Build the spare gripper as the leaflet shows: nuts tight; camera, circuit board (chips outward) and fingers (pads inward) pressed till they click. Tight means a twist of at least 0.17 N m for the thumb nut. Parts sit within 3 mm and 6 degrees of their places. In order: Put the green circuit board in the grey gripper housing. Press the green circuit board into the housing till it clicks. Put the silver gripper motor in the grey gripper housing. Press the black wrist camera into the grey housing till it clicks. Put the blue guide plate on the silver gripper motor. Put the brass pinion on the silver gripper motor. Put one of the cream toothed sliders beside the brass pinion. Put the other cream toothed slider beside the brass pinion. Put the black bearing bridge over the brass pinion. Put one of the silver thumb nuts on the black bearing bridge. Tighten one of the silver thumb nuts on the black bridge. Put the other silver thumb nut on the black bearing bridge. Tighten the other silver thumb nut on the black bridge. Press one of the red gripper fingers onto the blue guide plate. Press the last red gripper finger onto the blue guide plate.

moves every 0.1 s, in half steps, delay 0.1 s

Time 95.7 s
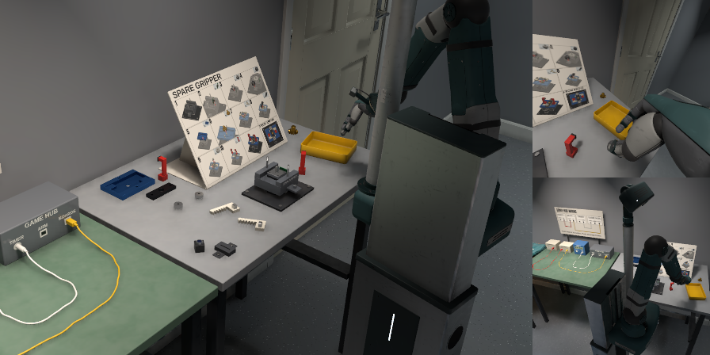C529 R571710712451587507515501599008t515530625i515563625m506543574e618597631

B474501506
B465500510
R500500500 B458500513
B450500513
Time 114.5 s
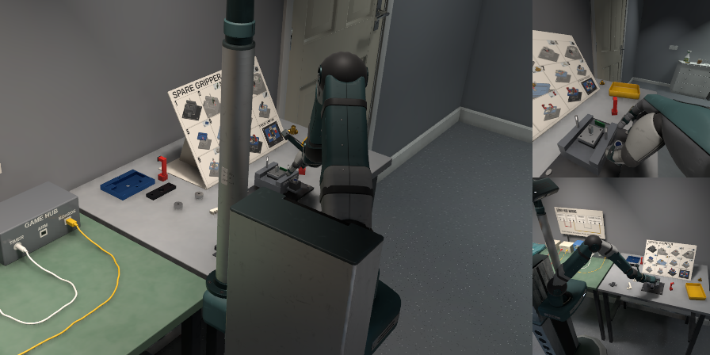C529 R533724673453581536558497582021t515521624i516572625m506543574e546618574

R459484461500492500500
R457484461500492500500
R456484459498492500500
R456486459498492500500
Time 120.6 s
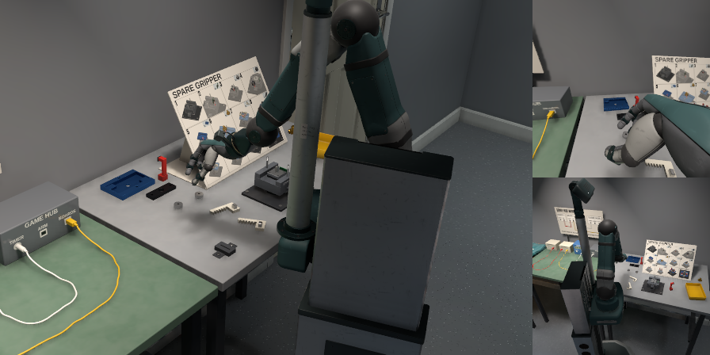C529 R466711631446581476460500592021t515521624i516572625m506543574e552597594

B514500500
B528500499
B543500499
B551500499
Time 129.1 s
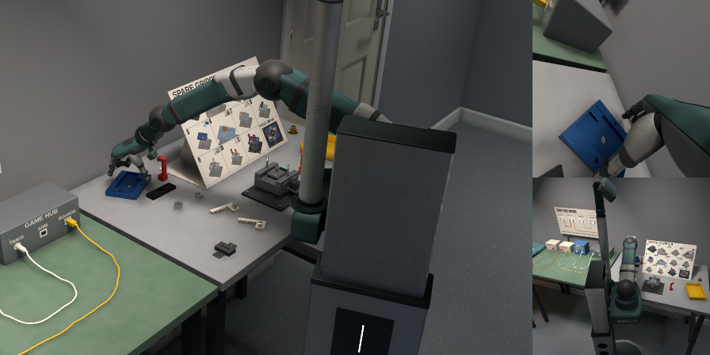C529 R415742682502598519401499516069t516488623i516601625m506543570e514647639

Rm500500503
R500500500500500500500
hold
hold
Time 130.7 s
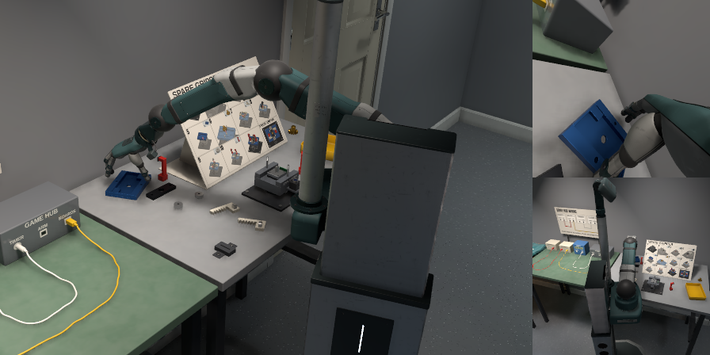C529 R415742682503598519401500516096t516488623i521605624m504602626e514647639

R502514490498502502500
R504526484494506501500
R502530484494506501500
R500524490
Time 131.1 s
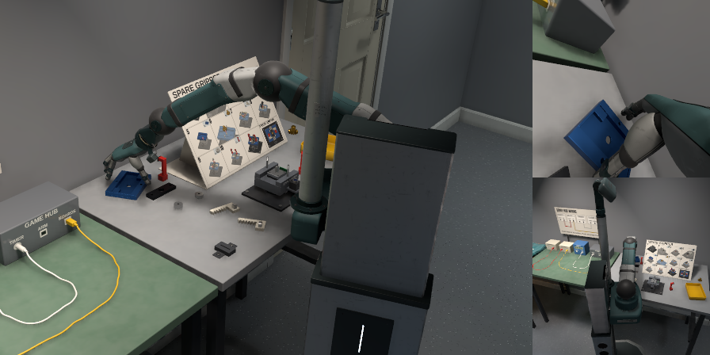C529 R416745680503598517402499518096t516488623i521605624m504606625e514648639

R499514494498502500500
hold
R500500500500500500500
Rt499504501i500495501m500495500
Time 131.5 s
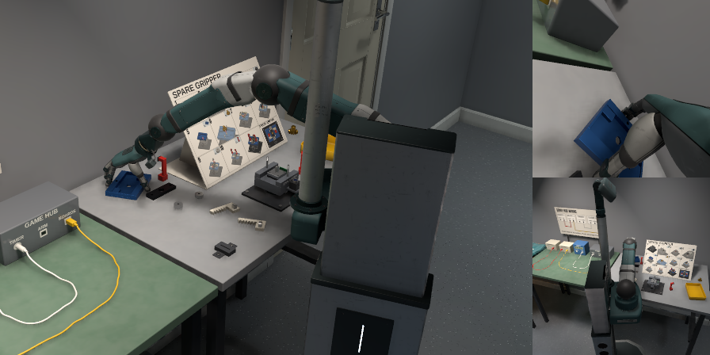C529 R416748678503599515402500520096t516488623i521605624m504606625e513650638

R502500500
Rt500508501i500496500m500495500
Rt500505501i500503499m500495500
Rt500501501i500504499m500495500
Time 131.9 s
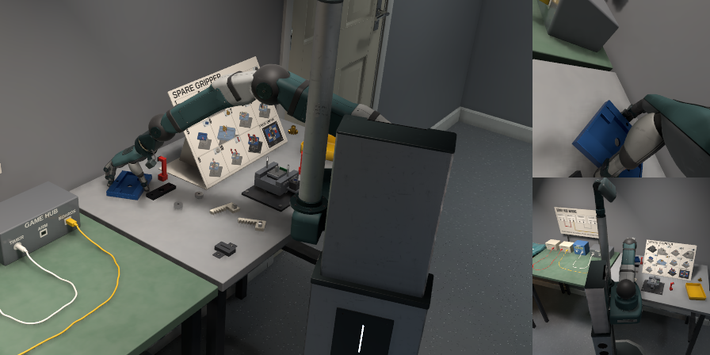C529 R416748678503599516402499520093t515492624i521600626m504601625e513650638

Rm500495500
Rt500502500m500499500
Rt500510502i500497501m500498500
Rt501517502i500492502m500496500
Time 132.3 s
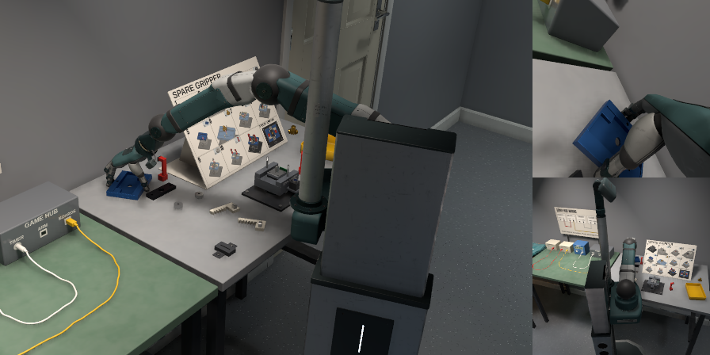C529 R416748678503599516402500520093t515492624i521603625m504598625e513650638

Rt501522503i499488503m500493501
Rt500520502m500492500
Ri500490502m500490500
R500498500i500489502
R500488500i500490502
R500474500
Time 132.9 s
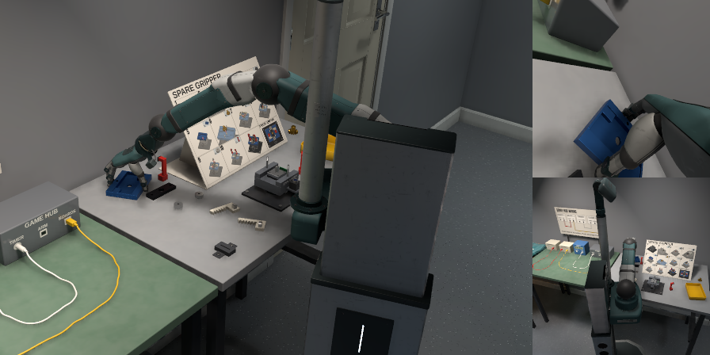C529 R416748678503599516402500520088t515496625i521599626m504598625e513650638

R500466500
R500466500
R500476500
hold
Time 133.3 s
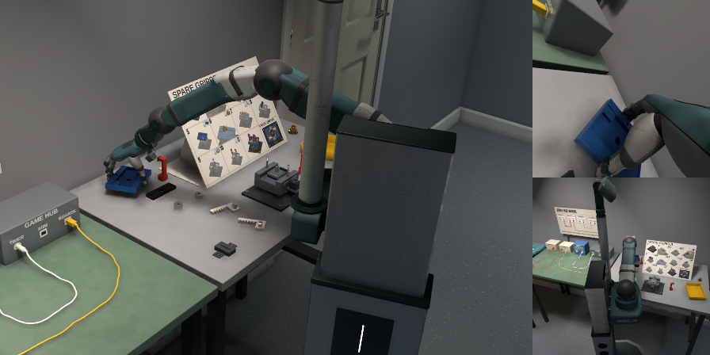C529 R416742678503599516402500520088t516496625i521600626m504598625e514646638

hold
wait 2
R502494500
R502486500e500486500
R502472500e500474500
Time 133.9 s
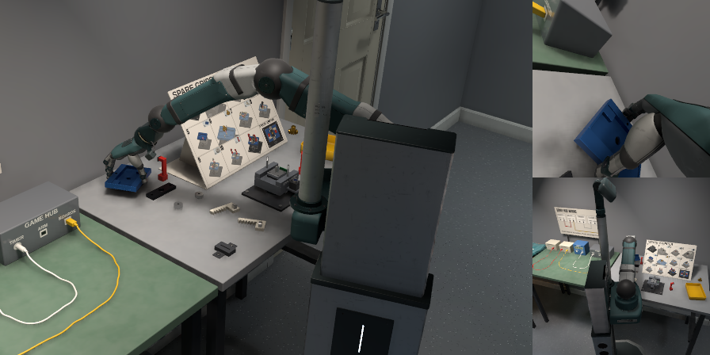C529 R416741678503599516402500520088t516496625i521600626m504598625e514646638

R502460500t498519501e500462500
R502450500e502454500
R500442500e502450500
R500448500e502454500
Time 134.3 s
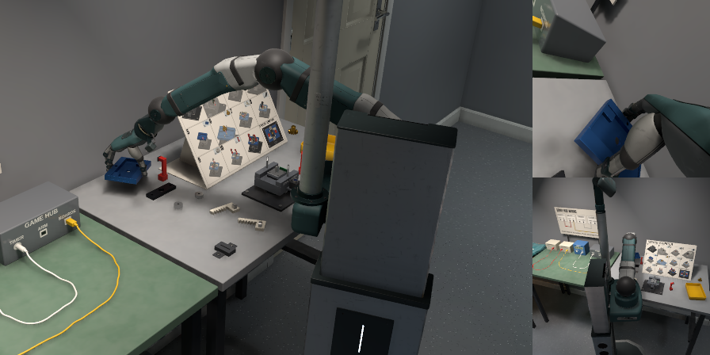C529 R416734678503599516402500520088t515496625i521600626m504598625e514638638

R500454500e500456500
R502454500e500454500
R502452500e500454500
R502456500e500458500
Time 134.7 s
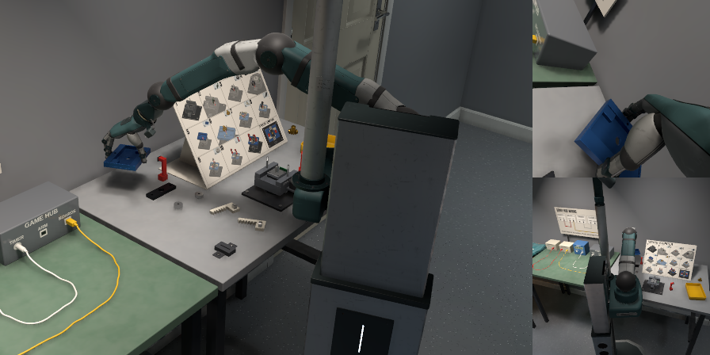C529 R415724678503599516402500520088t514496624i521600626m504598625e514629638

R502458500e500458500
R500458500e500458500
R500452500e500456500
R502452500e500456500
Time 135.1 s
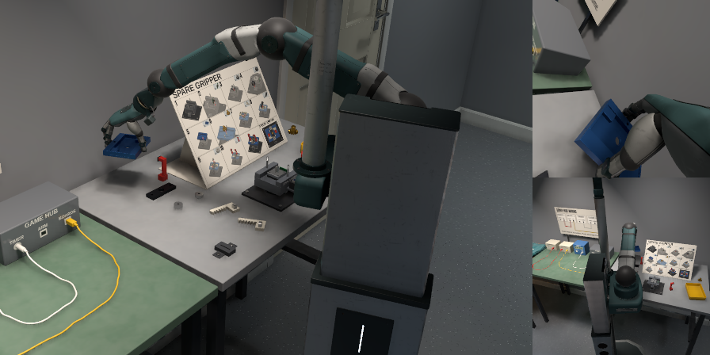C529 R416715678503599516402500520088t514496624i521600626m504598625e514620638

R502456500e500456500
R502456500e500456500
R502458500e500458500
R502466500e498464502
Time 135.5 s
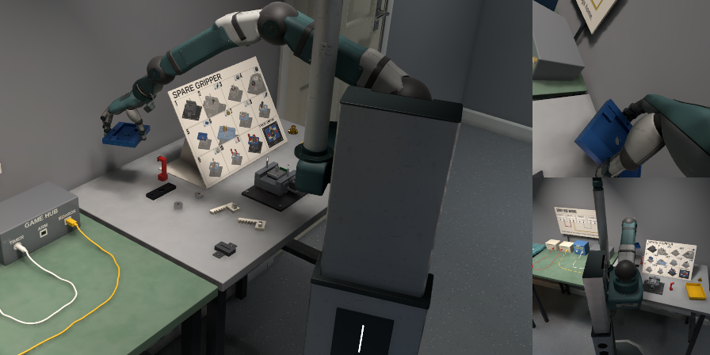C529 R416706678503599516402500520088t514496624i521600626m504598625e514611638

R502480500e498476502
hold
R500496500
hold
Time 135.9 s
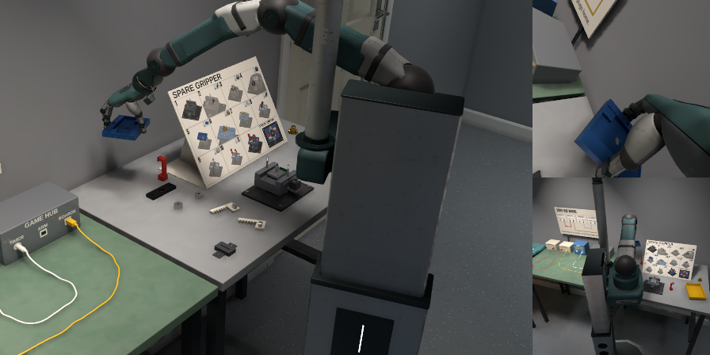C529 R416702678503599516402500520088t514496624i521600626m504598625e514606638

Rt500519502i500491502
hold
B500500502
B500500513
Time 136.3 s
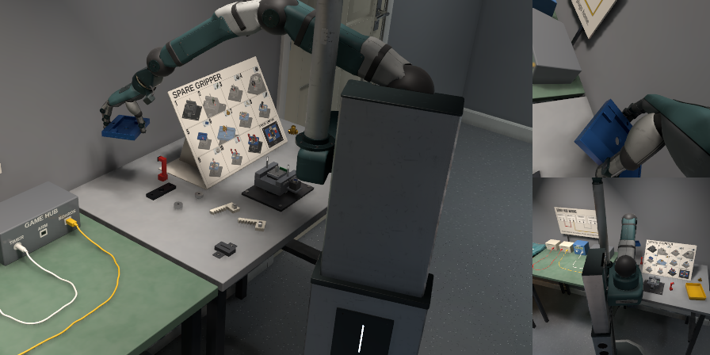C529 R416702678503599516402500520088t514496625i521600626m504598625e514606638

B500500530
R499496496 B500500547
B500500559
R501496496 B500500568
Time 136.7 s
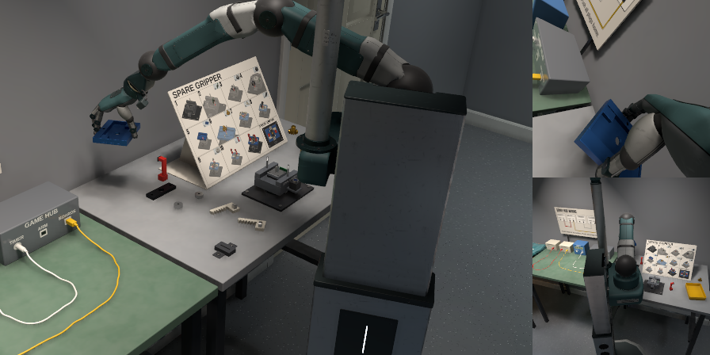C529 R409702666502599516401500512088t514496625i521600626m504598625e511606632

B500500572
B500500572
B500500568
B500500559
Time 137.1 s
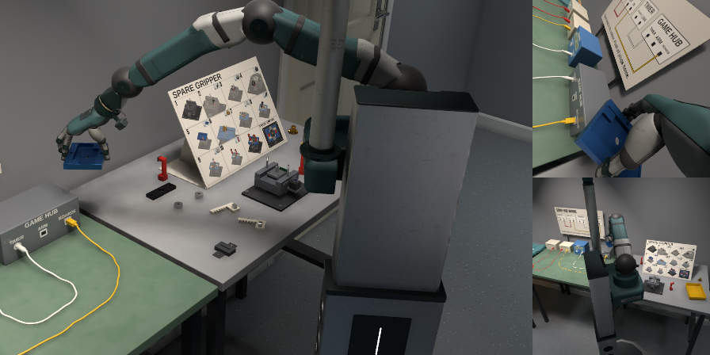C529 R398702628498599516400500492088t514496625i521600626m504598625e504606617

R502498502 B500500547
B500500531
R501498504 B500500515
R501496504
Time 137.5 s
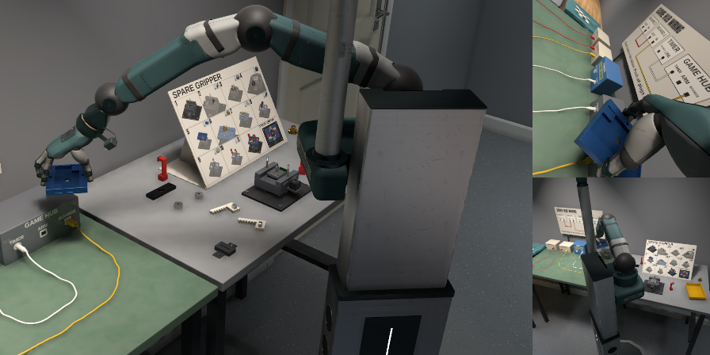C529 R395702602496599515402500478088t514496625i521600626m504598625e501606606

R501496504
hold
Rt501519502
hold
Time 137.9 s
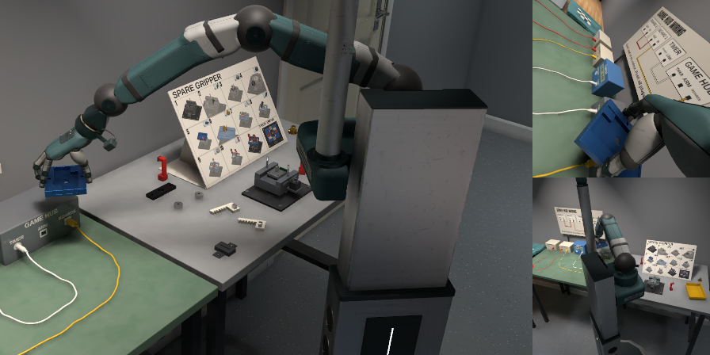C529 R395702602496599515403500477088t514496625i521600626m504598625e501606605

hold
R515478508
R531464521500502500500
R559468539500506500500
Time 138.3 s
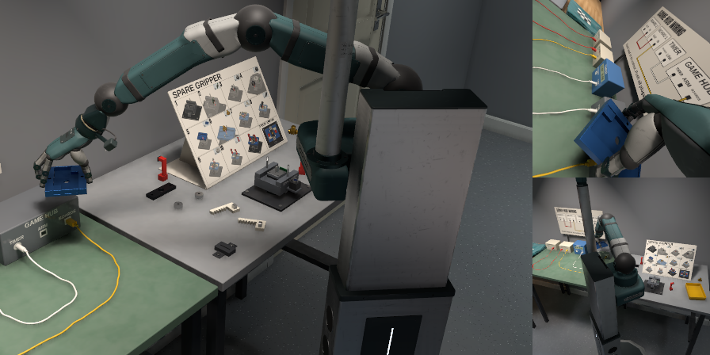C529 R396701602496599515403500478088t515496625i521600626m504598625e502604605

R581484553500508500500
R592494561500510500500
R593498565502510498500
R593498565502510498500
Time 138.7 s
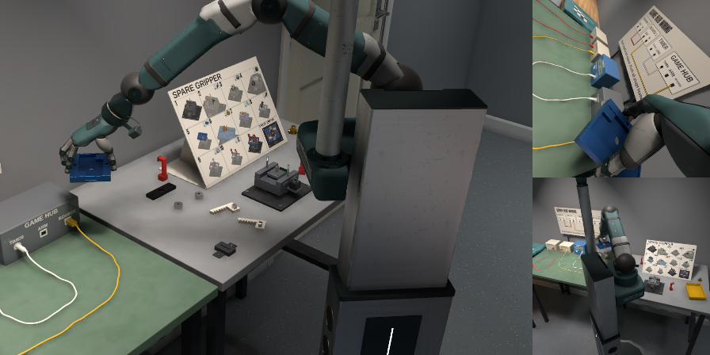C529 R410697612496599516401499483088t515496625i521600626m504598625e510590610

R593498565502512498500
R593498565500512498500
R593498565500512498500t499518502i500491502m500490501
R593498565502514498500
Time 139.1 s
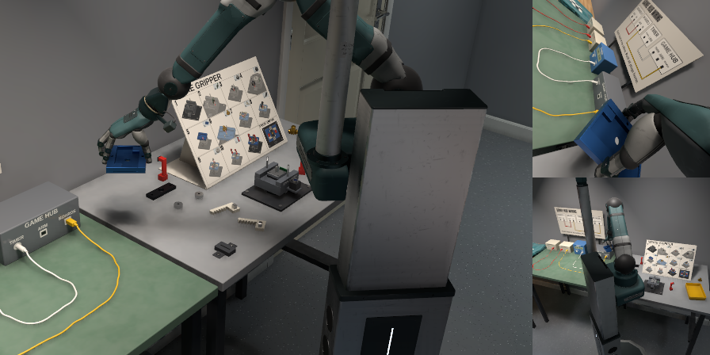C529 R430697625498599517400499491088t516496625i521600626m504598625e518579615

R593498567502514498500
R593500567500516498500
R593502567500516498500
R595508565500518498500
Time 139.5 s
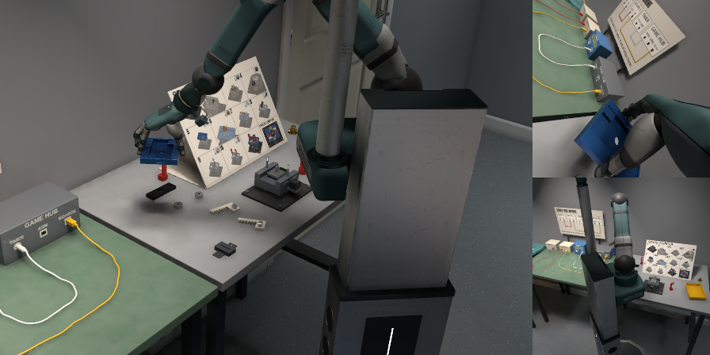C529 R449697637499598517400499501088t515496625i521600626m504598626e527572620

R596512563502518498500
R594516563502518498500
R594520563502520498500
R594520563500522498500
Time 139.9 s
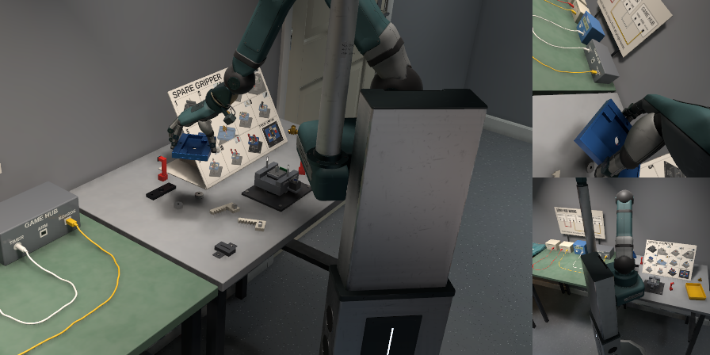C529 R468699650502598518401500514088t515496625i521600626m504598626e533568626

R596520563500522498500
R596520563502522498500
R596522561502524498500t498519502
R596522561502526498500
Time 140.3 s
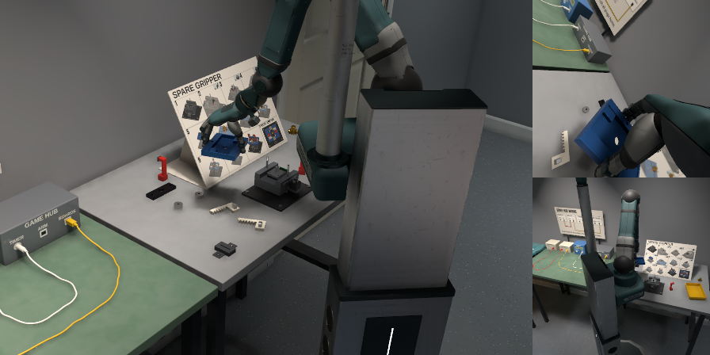C529 R487704662505598518404500529088t515496625i521600626m504598626e537568633

R596522563500528498500
R596520563500528498500
R596520561502528498500
R587522556502526498500
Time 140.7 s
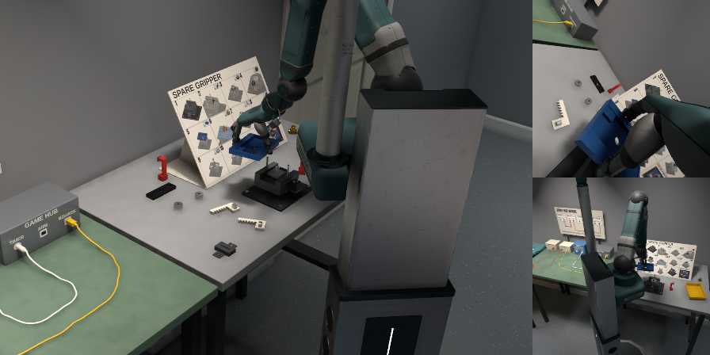C529 R506709673509598516412501547088t514496625i521600626m504598626e542570642

R574526548502522498500
R549530534502514498500
R526534518500508498500
R511522510
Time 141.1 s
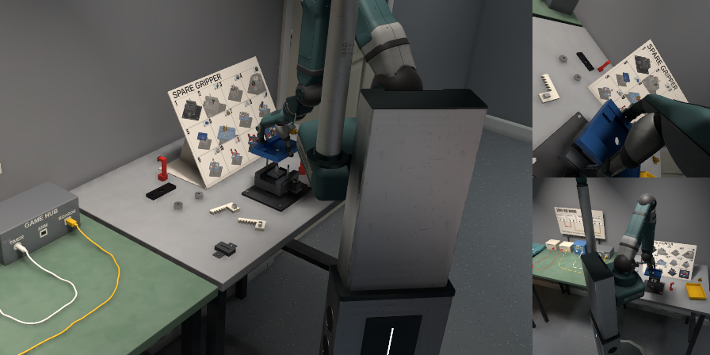C529 R520714682512598515420500560088t514496625i521600626m504598626e545574652

hold
hold
R502498500t501519502
hold
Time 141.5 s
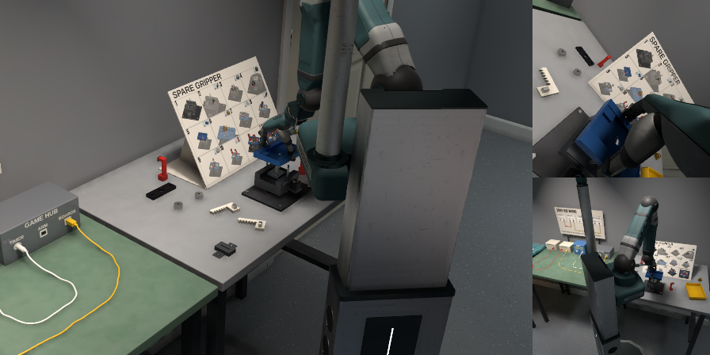C529 R521717683513598515421501561088t514496625i521600626m504598626e544577655

hold
hold
hold
R498508502502500500500
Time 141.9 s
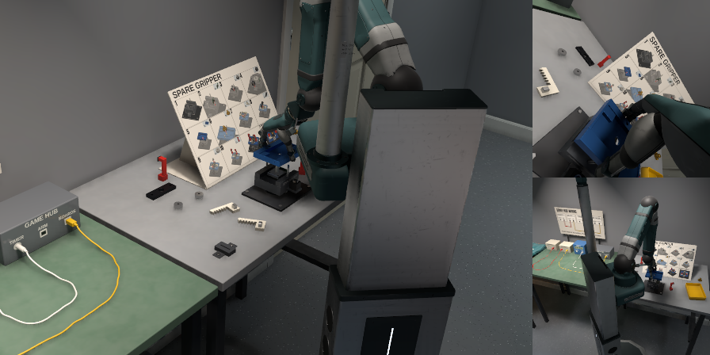C529 R521717683513598515421501561088t515496625i521600626m504598626e544577655

R495518503
R496520501502500500500
R498516500
R500514498
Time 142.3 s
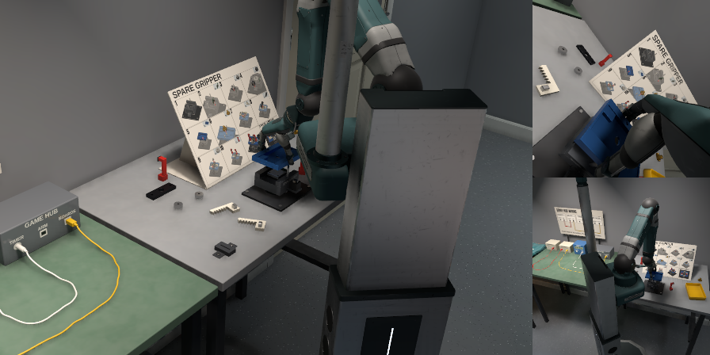C529 R520721684512598516421500561088t515496625i521600626m504598626e542580657

R500514500
hold
R502502500500500500500
hold
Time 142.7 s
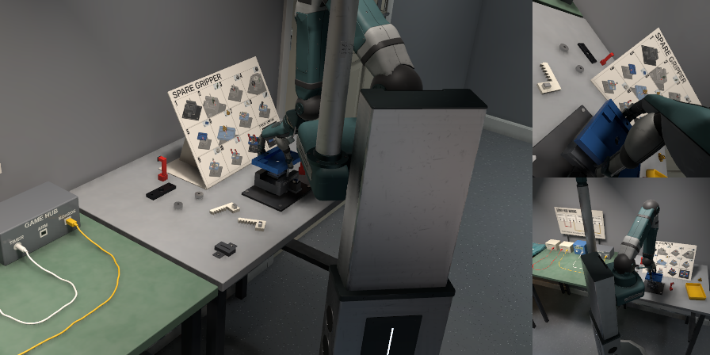C529 R520723684512598516421500561088t515496625i521600626m504598626e540583659

hold
R500506500
R500514500
R500518500
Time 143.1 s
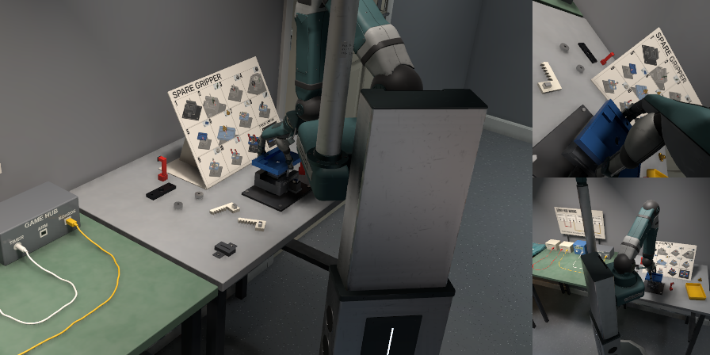C529 R521724684512598516421500561088t515496625i521600626m504598626e540583660

R500520500
R500520500
R502520500
R500518500
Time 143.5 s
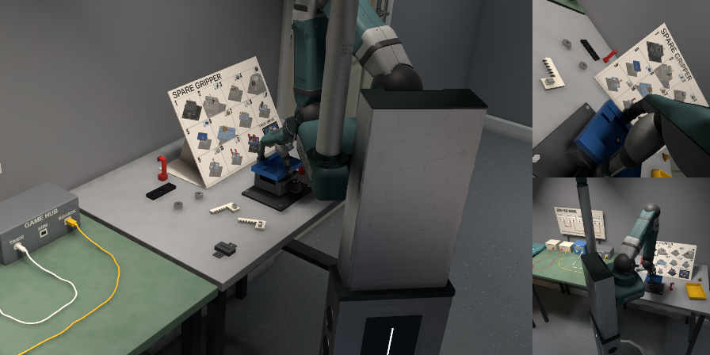C529 R520729684512598516421500561088t515496625i521600626m504598626e538588662

R500516498
R500508500
hold
hold
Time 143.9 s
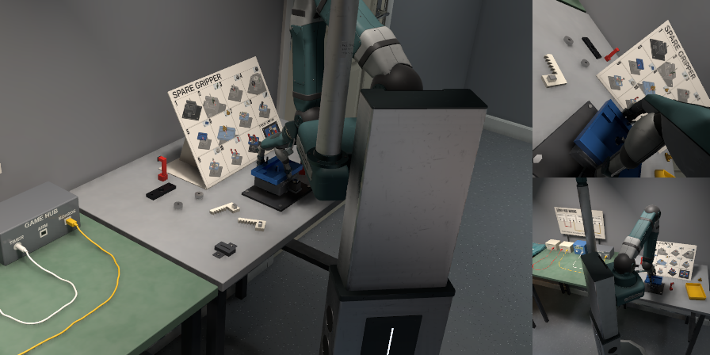C529 R520732684512598516421499561088t515496625i521600626m504598626e537591664

hold
Rt499514502i500494502m500493500
Rt500505501i500498501m500498500
Rt500499500i500501500m500501500
Rt500497500i500502499m500503500
Rt500497499i500502499m500504500
hold
